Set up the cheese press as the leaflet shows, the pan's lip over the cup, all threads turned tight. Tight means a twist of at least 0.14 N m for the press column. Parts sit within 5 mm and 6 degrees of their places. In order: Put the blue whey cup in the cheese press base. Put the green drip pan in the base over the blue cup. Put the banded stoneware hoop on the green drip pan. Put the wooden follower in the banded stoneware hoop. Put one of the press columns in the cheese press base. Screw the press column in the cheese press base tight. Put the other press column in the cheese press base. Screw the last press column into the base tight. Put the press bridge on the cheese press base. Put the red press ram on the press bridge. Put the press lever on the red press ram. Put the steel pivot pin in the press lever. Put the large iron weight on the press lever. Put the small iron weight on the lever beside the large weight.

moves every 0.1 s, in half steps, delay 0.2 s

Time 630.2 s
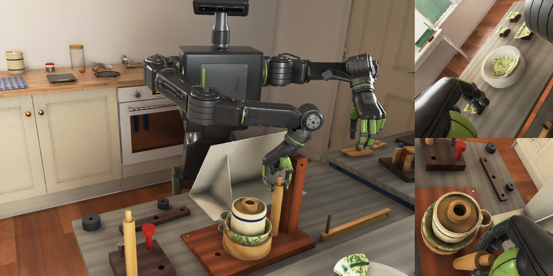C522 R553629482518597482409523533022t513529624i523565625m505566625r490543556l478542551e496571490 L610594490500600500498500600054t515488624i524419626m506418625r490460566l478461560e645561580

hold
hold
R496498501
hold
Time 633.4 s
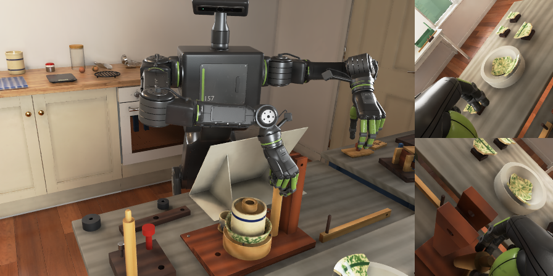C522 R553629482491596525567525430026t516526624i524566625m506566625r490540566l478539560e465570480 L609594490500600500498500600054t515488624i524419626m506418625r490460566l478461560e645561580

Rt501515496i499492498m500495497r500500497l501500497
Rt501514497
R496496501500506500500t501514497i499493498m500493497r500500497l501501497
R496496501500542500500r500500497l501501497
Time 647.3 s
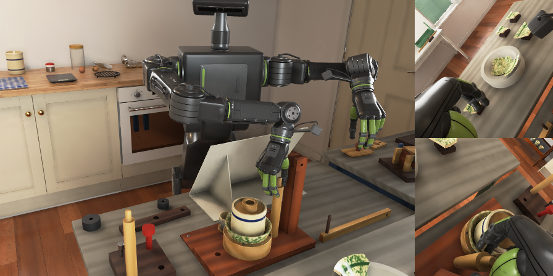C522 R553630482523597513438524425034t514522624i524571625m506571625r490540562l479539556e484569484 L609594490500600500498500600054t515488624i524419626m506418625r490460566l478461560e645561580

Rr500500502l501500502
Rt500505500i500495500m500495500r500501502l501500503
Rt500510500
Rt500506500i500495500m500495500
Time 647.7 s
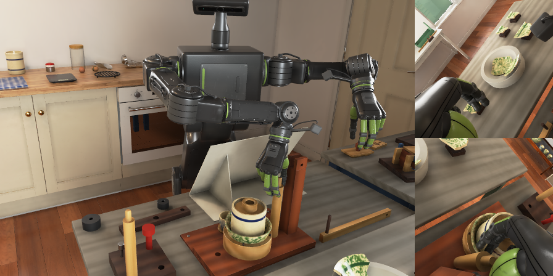C522 R553630482522597513441524423033t515523624i524571625m506571625r490540565l479539558e483569484 L610594490500600500498500600054t515488624i524419626m506418625r490460566l478461560e644561580

Rt500499500i500495500m501500500
Rt500501500i499499500m500499500
Rt502515496i499494498m500493497r500500499l500500498
Rt503529490i498489496m499487494r500500497
Rt503527491l501500497
R496498501500502500500m500487495r500500497
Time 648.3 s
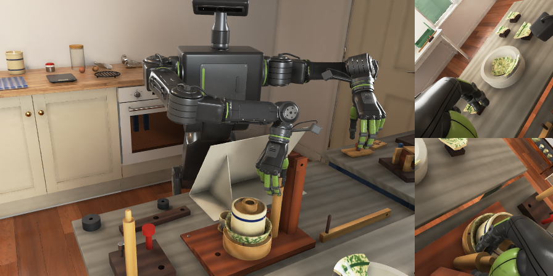C522 R553630482522597513441524423024t515527624i524565625m506567626r490540566l479539559e483569484 L609594489500600500498500600054t515488624i524419626m506418625r490460566l478461560e644561580

R496498501500516500500t504529489i498488496m500485494r500500497l501501497
R495498504500534500500t504532487i498486495m500483493r500500497
R495498504500542500500t504529489i498488496m499485494r500500497l500500498e517520509
R495498504500542500500t507532487i498487496m498482493r500500497l500500498
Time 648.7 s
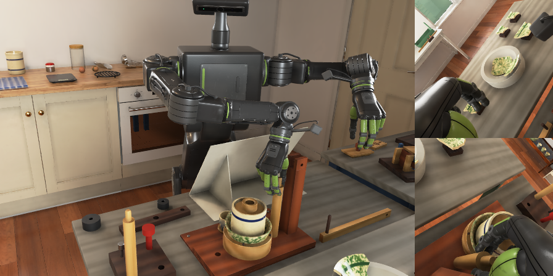C522 R553630482523597511434524428021t513529624i524563625m507567625r490540561l479539555e485570485 L610594490500600500498500600054t515488624i524419626m506418625r490460566l478461560e645561580

R495498504500542500500t509534485i497487495m498481492l500500498
R494500506500540500500t511533486r500501498l500501498
R494500506500530500500t512532487i498489496m500482492r500501498
R494498506502520499500t514531488m499482493l500501499
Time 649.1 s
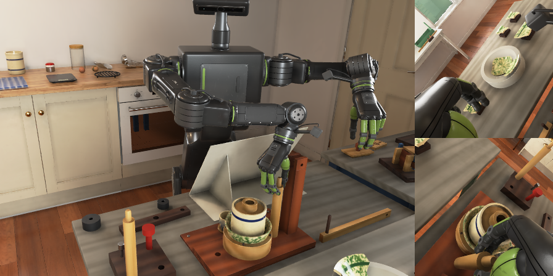C522 R554630482525597503416524452020t509530623i524561624m506567625r490540558l479540553e489573487 L610594489500600500498500600054t515488624i524419626m506418625r490460566l478461560e645561580

R496498501500496500500t515530488i498491497r499501499l500501499
hold
Rt515530488r500501499l500501499
Rt515530487i497490496r500502499
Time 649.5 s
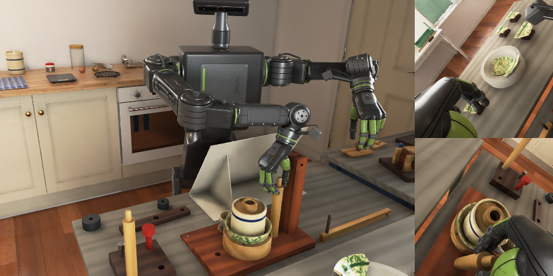C522 R553630482525597500413523457020t509530624i525561624m506567625r490541557l478541551e489573487 L609594490500600500498500600054t515488624i524419626m506418625r490460566l478461560e645561580

hold
R496498501t510521494i498493498m499488496r500501500
Rt502505499i500498499m500497499r500499500
Rt499499500i500502500m500502500
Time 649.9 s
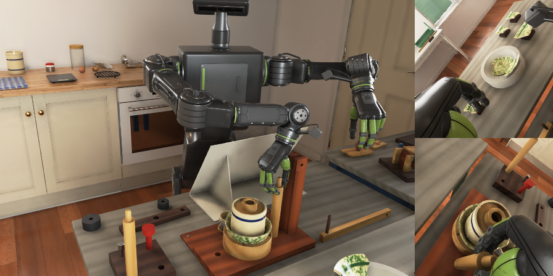C522 R553630482525597500413523456020t510530624i524561624m506567625r490543556l478542551e489573487 L610594490500600500498500600054t515488624i524419626m506418625r490460566l478461560e644561580

Rt500497500i500504500m500504500r500499500
Rt501493500i500507501m500507500r500499501l500499501
Rt504487500i500515501m500511500r500499504
Rt505489500i500512501m500506500l501498505
Rt504495500i499507500r500499507l501499504
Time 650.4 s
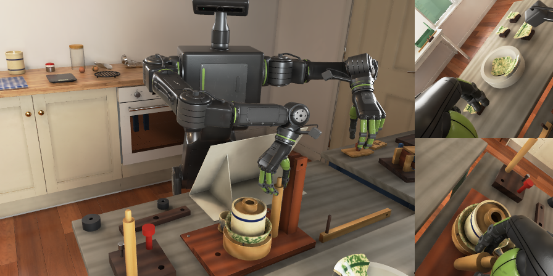C522 R553630482525597501413523457029t509525624i524565625m506571625r490542556l478542551e489573487 L609594490500600500498500600054t515488624i524419626m506418625r490460566l478461560e644561580

Rr500499505l501499506
Rt502498501r500499504
Rt502498501r500500502l500499503
Rt503497501r500500502
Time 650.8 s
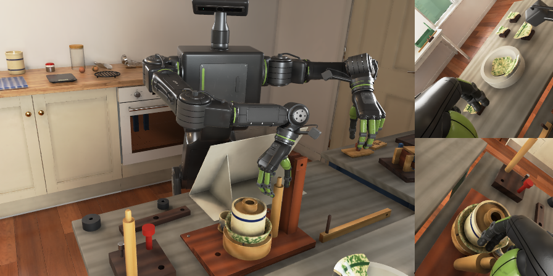C522 R553630481525597501413523457045t514518624i524577625m506577625r490540563l479540556e489573487 L609594489500600500498500600054t515488624i524419626m506418625r490460566l478461560e644561580

R501494502l500500501
R499482502t502497500
R496464501500498500500e499466496
R491444499500496500500t500496499e496444493
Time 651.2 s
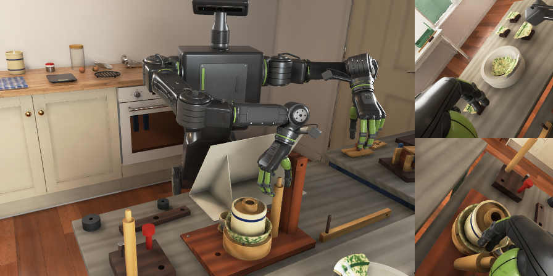C522 R553628481526597501413523457045t516518625i524577625m506577625r490540566l478539559e489572487 L609594489500600500498500600054t515488624i524419626m506418625r490460566l478461560e644561580

R479432492498492501500e483430491
R454438481499484502500t499499500e460434485
R431450467499476504500t499501500
R409472457500468506500t499502500e411446481
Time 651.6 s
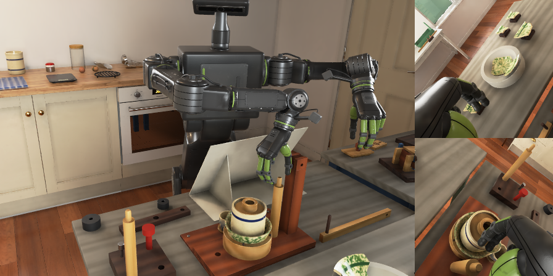C522 R550617480525597501415523452048t516514624i524577625m506577625r490540566l478539559e487562485 L610594490500600500498500600054t515488624i524419626m506418625r490460566l478461560e644561580

R397482450498462507500e398426489
R391490450498460507500e390444496
R389490452499458509500
R389490450497458509500
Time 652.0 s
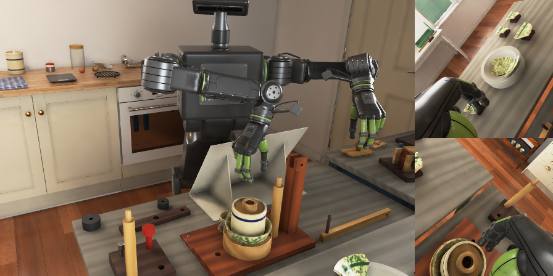C522 R530612470520598506429518432047t515516624i524577625m506577625r490540566l478539559e468548481 L609594489500600500498500600054t515488624i524419626m506418625r490460566l478461560e645561580

R391492450496460507500
R391492452495460506500
R389492450494460506500e380514537
R387490451494460506500
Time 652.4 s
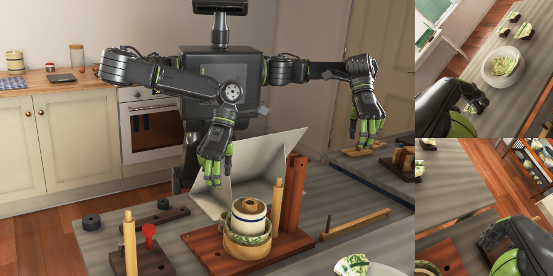C522 R503610458511599509456513411047t515516624i524577625m506577625r490540566l478539559e434544485 L609594490500600500498500600054t515488624i524419626m506418625r490460566l478461560e644561580

R387492453494458506500
R389492452494458506500
R389494452494460506500
R389494452493460504500
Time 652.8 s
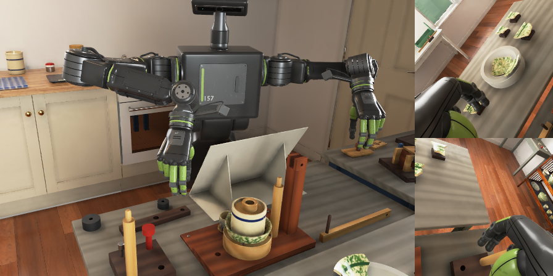C522 R482609448506600506482507402047t515516624i524577625m506577625r490540566l478539559e414547493 L609594490500600500498500600054t515488624i524419626m506418625r490460566l478461560e644561580

R395496457493462504500
R412500464495468504500
R434506474497474503500
R460510485496484501500
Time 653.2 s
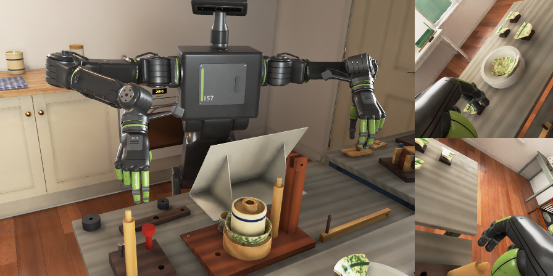C522 R457608436501600502513502401047t515516624i524577625m506577625r490540566l478539559e395553510 L609594490500600500498500600054t515488624i524419626m506418625r490460566l478461560e644561580

R481508493498492501500
hold
hold
hold
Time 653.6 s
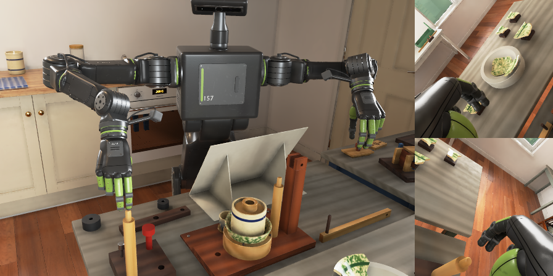C522 R451610434501600501521501402047t515516624i524577625m506577625r490540566l478539559e393555512 L609594489501600500498500600054t515488624i524419626m506418625r490460566l478461560e644561580

R499498502
R501500502
R502506501498500501500
R507514502e505496494
R509524503498498499500
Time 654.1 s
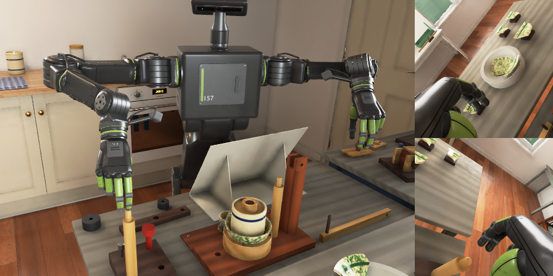C522 R451610434500600501521500402047t515516624i524577625m506577625r490540566l478539559e393555512 L609594490501600500498500600054t515488624i524419626m506418625r490460566l478461560e644561580

R509532501
R503540503
R501540502
R501538502
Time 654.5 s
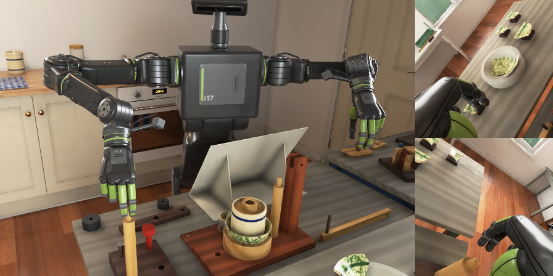C522 R453616434501600499522499402047t515516624i524577625m506577625r490540566l478539559e394555511 L609594489500600500498500600054t515488624i524419626m506418625r490460566l478461560e644561580

R501532502
R499522502
R499514502
hold
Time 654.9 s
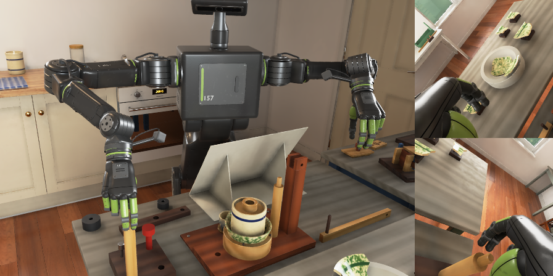C522 R453624434501600499522499402047t515516624i524577625m506577625r490540566l478539559e394558510 L609594489500600500498500600054t515488624i524419626m506418625r490460566l478461560e644561580

hold
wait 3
R502496501
hold
hold
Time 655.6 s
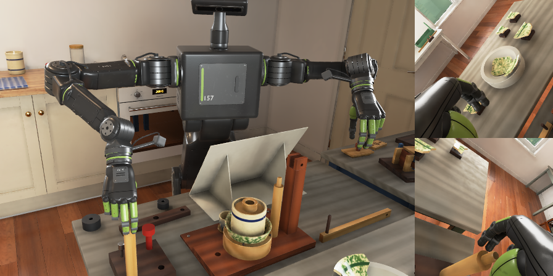C522 R453626434501600499522499402047t515516624i524577625m506577625r490540566l478539559e395559510 L609594490500600500498500600054t515488624i524419626m506418625r490460566l478461560e644561580

Rt500502500i500498500m500497500
Rt500505500i500495500m500495500
Rm500495500
Rt500504500i500495500m500495500
Rt500504500i500495500m500495500
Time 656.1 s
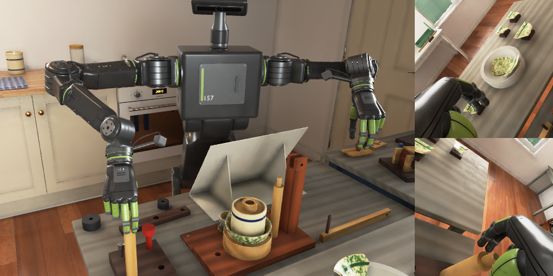C522 R454626434501600499522499402042t515518624i524575625m506575625r490540566l478539559e395559510 L609594489500600500498500600054t515488624i524419626m506418625r490460566l478461560e644561580

Ri500495500m500495500
Rt500504500i500495500m500495500
Rt500504500i500495500m500495500
Rt500504500i500495500m500495500
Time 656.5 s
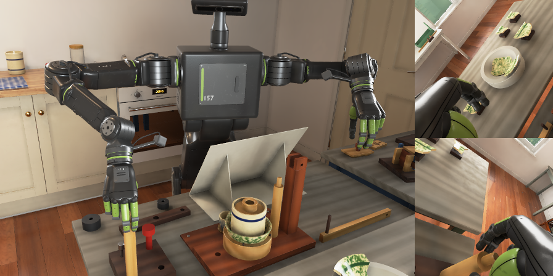C522 R454626434501600499522499402031t515523624i524568625m506568626r490540566l478539559e395559510 L609594489500600500498500600054t515488624i524419626m506418625r490460566l478461560e644561580

Rt500504500i500495500m500494500
Rt499499500i500495500m500500499
Ri500495500
Rt500507498i500498499m500496498
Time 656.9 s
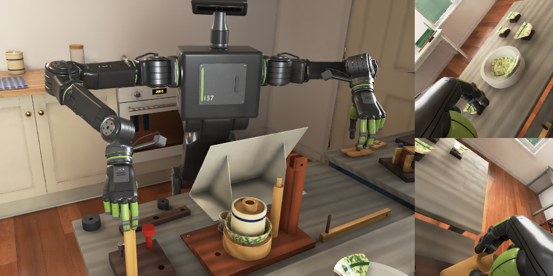C522 R454626434501600499522499402023t515525625i524562626m506563626r490540566l478539559e395559510 L609594490500600500498500600054t515488624i524419626m506418625r490460566l478461560e644561580

Rt501515497i499497498m500492498r500500497l501500498
Rt502513497
R499494502t501513497i499496499r500500497l501500497
R499486502t501513497m500492497r500500497
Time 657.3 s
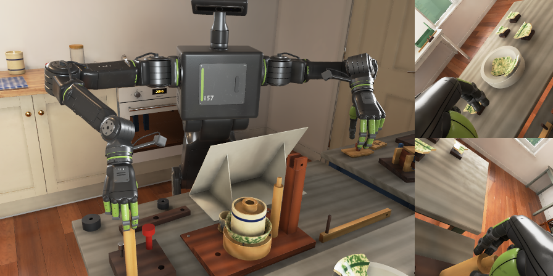C522 R454626434501600499522499402021t515526624i524560625m506563625r490540565l479539559e395559510 L609594489500600500498500600054t515488624i524419626m506418625r490460566l478461560e644561580

R508478506500498500500r500500497l501500497
R522472512500494500500r500500497
R542474521500488500500i499495498r500500497l500500498
R561480529500484500500t501515496i499494498m499491497l500500498
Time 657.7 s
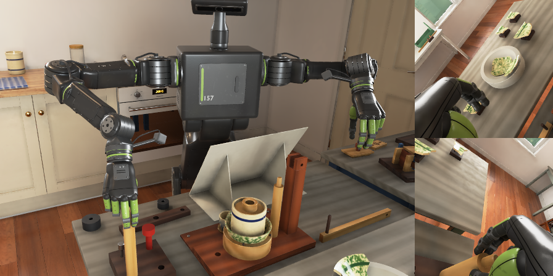C522 R455623434501600499523499403021t516526624i524560625m506563625r490540561l479539555e395558510 L609594489501600500498500600054t515488624i524419626m506418625r490460566l478461560e644561580

R579488539500480500500t501517496m499490497r500501498e520486477
R593496545500476500500t501518495i499494498m500489496l500501498
R600500547500472500500r499501498
R601502549500472500500m500489495
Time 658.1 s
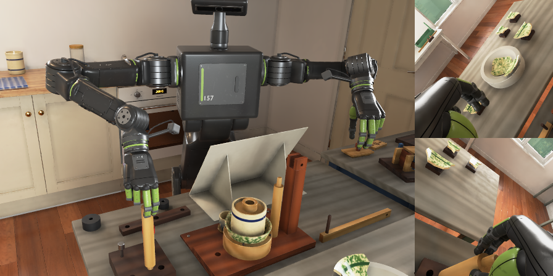C522 R469620441501600499536499407020t516527624i524560625m506563626r491540558l479539553e399556505 L609594490501600500498500600054t515488624i524419626m506418625r490460566l478461560e644561580

R599502549500474500500r499501499l500501499
R599502549500474500500
R592502547502474499500e554494458
R579502541502478499500r500502499l500501500e552490465
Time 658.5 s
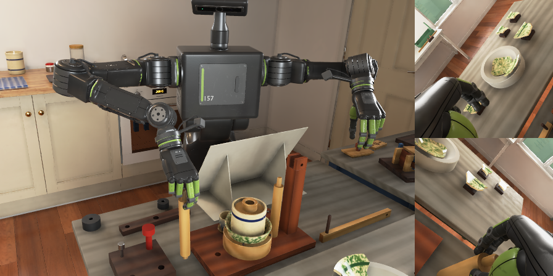C522 R491621452500600499554500416020t516527624i524560625m506563626r490541557l478541551e409556496 L609594489500600500498500600054t515488624i524419626m506418625r490460566l478461560e645561580

R557500531500484500500e542496474
R536500520500490500500
R518494511499494498500
R504498505
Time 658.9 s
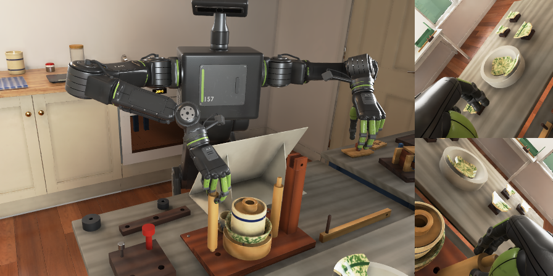C522 R506622459499600500565501424020t516527624i524560625m506563626r490543556l478542551e417555491 L610595490500600500498500600054t515488624i524419626m506418625r490460566l478461560e644562580

hold
hold
hold
hold
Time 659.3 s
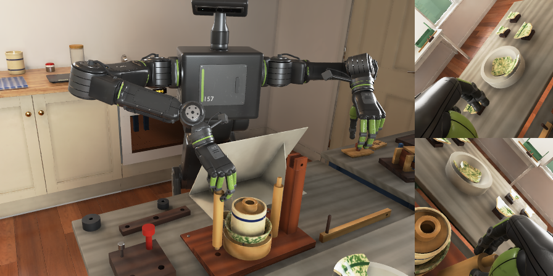C522 R509621460500600500567500426020t516527624i524560625m506563626r490543556l478542551e419555490 L609594489500600500498500600054t515488624i524419626m506418625r490460566l478461560e644562580

hold
R496500501
hold
Rm499488494
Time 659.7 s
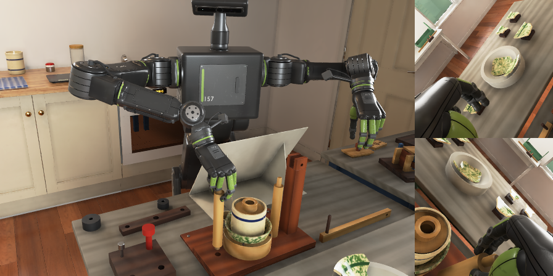C522 R509621460500600500567500426020t516527624i524560625m506563626r490543556l478542551e419555490 L609594490500600500498500600054t515488624i524419626m506418625r490460566l478461560e644562580

hold
hold
R503502503496500501500
R506508505494500502500
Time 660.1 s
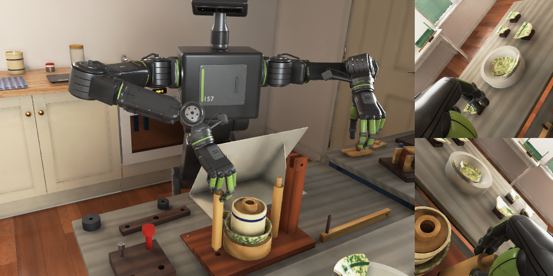C522 R509622460500600500567500426019t516527624i524560625m505563625r490543556l478542551e418555490 L609594490500600500498500600054t515488624i524419626m506418625r490460566l478461560e644562580

R506512505496500501500
R502510501496500501500
hold
R497500503
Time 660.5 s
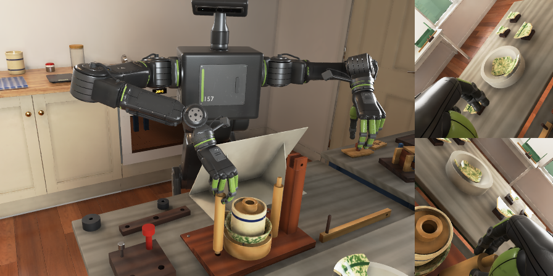C522 R510624460499600497567499426019t516527624i524560625m505563625r490543556l478542551e420556489 L609594490500600500498500600054t515488624i524419626m506418625r490460566l478461560e644562580

hold
hold
hold
R498500501502498499500
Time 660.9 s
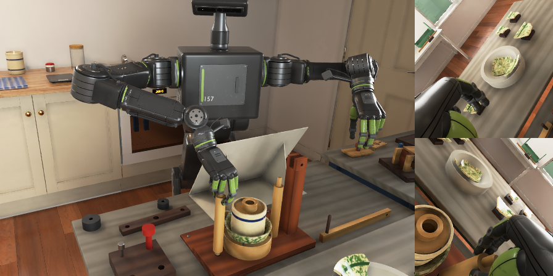C522 R510625461498600496567498426019t516527624i524560625m505563625r490543556l478542551e420557488 L609594490500600500498500600054t515488624i524419626m506418625r490460566l478461560e644562580

R498502501504498499500
R497504503
R497504503
R499502502
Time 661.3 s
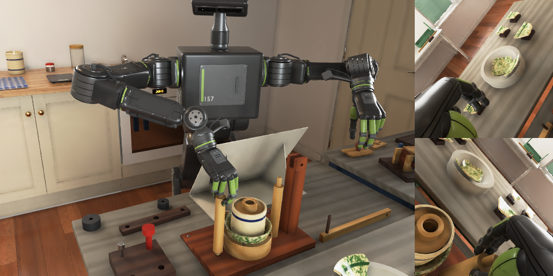C522 R510625461499600498568500427019t516527624i524560625m505563625r490543556l478542551e420557489 L609594489500600500498500600054t515488624i524419626m506418625r490460566l478461560e644562580

R498502501t500517495
hold
R499498502
hold
hold
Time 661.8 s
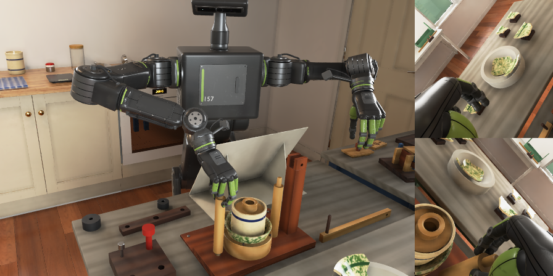C522 R510626461499600498568499427019t516527624i524559625m505563625r490543556l478542551e420557488 L609594490500600500498500600054t515488624i524419626m506418625r490460566l478461560e644562580

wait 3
R498498501500544500500
R498498499500588500500t500520494i498493498m500486494
R498498499498604501500t500521494
R496496501498608501500
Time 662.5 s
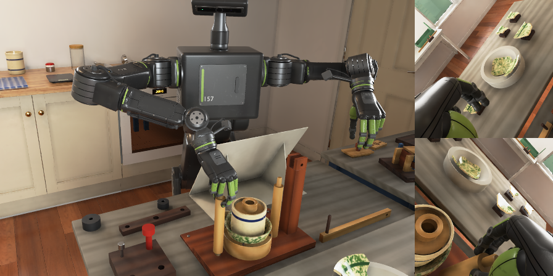C522 R510626460498600499558500419019t516527624i524560625m505563625r490543556l478542551e422558487 L609594490500600500498500600054t515488624i524419626m506418625r490460566l478461560e644562580

R494496502500610500500
R494496502500610500500t501520494m500485493e596502479 Le499500498
R493496504501610502500e598466487
R494496506501608502500e594456494
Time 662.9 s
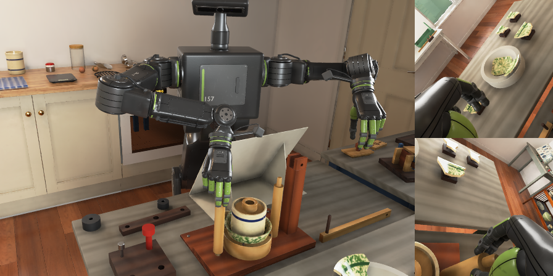C522 R510626459499600501482500402019t515528624i523560625m506564626r490543556l478542551e440562481 L610595489500600500498500600054t515488624i524419626m506418625r490460566l478461560e645562580

R492496509501608502500e586462501
R492496509501610502500e573472505
R493494511500610500500e562482506
R493494512500608500500e543502504
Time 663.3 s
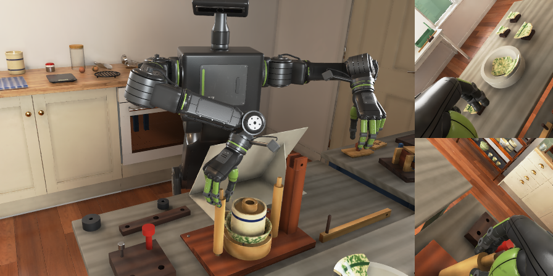C522 R509626459499600501415500447019t516528624i524560625m506564626r490543556l478542551e459555480 L610594489500600500498500600054t515488624i524419626m506418625r490460566l478461560e645562580

R493494512502610499500e525520501
R496494514502610499500
R496494514502608499500t497521493
R498494513501608498500
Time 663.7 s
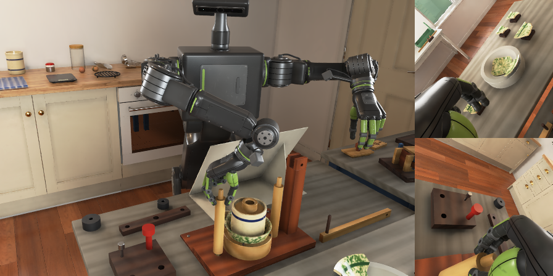C522 R508626459501600501404500527020t518527625i524560625m506562625r490543556l478542551e468555480 L609595489500600500498500600054t515488624i524419626m506418625r490460566l478461560e644562580

R500496515501608498500
R500496513501610498500
R502494512501610498500t497523493i499495498m499489494
R504496511501608498500
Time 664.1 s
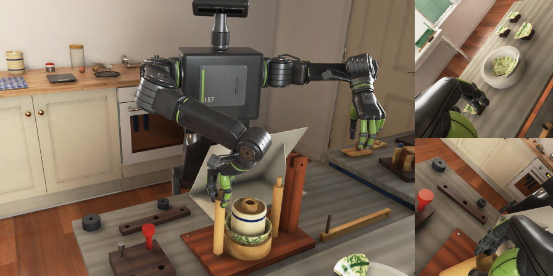C522 R508626460501600500454501589020t517525625i523559625m506561625r490543556l478542551e463561479 L609594489500600500498500600054t515488624i524419626m506418625r490460566l478461560e644562581

R503496510501608498500
R504494507499610498500i500497499m500489495
R504494505499610498500
R504494505499604496500
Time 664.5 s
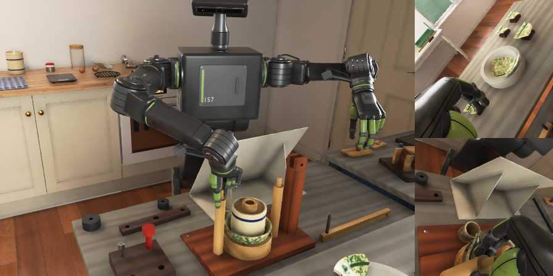C522 R508626461501600498543501590020t513525625i523557624m506561624r490543556l478542551e440561481 L609594489500600500498500600054t515488624i524419626m506418625r490460566l478461560e644562581

R503494503501568496500t504524493
R501494504501526496500
R501494504499506498500
hold
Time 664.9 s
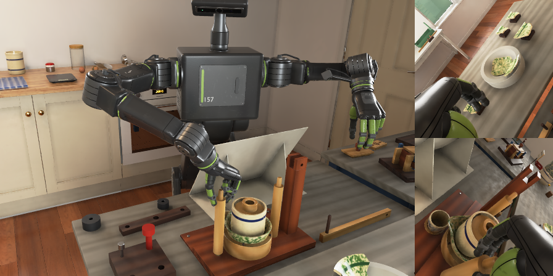C522 R509626461501600498586500551020t511525624i523557624m506562625r490543556l478542551e428559485 L609594490500600500498500600054t515488624i524419626m506418625r490460566l478461560e644562581

Rt506524493i499498499m499487494
Rt504520495m499489495
R499496496502494499500t501508499i500499500m500496499
R497500490502486501500t499499500i501500500m501501500
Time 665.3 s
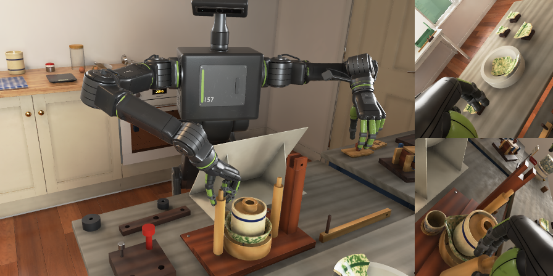C522 R509626461501600498588500548020t513525624i523558624m506562625r490543556l478542551e428559485 L609594489500600500498500600054t515488624i524419626m506418625r490460566l478461560e644562580

R497500490502456501500t499496500i500502500m501503500
R498500492500424500500t498495499i500504499m500504499
R499502496500404500500t500494500i500510500m500507500r500499502l500500502
R499500498500396500500t501499500i499510500r500498506l501498505
